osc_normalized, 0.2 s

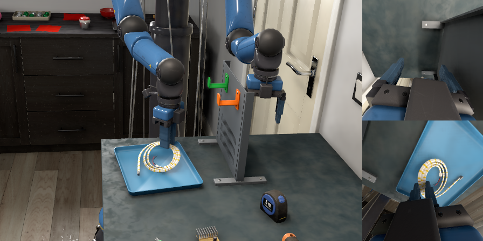R 584 15 63, 0 0 -100, 86 -51 0, 16. L 577 279 157, 0 0 -100, 0 -100 0, 94. Camera 1851 34 749, -90 1 -43, -1 100 5

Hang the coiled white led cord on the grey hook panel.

[0.041, 0.029, 0.192, 0.016, -0.005, -0.102, 0.75, 0.000, 0.039, -0.001, 0.000, 0.000, 0.000, -1.00]
